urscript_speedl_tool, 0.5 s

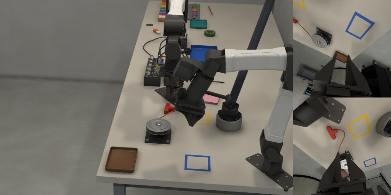R 120 893 1706, -1 99 -13, 93 -3 -36, 17. L 160 876 1408, -38 91 15, 9 20 -98, 30. Camera 1037, 0 49 87, 100 -1 0

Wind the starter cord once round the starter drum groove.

halt
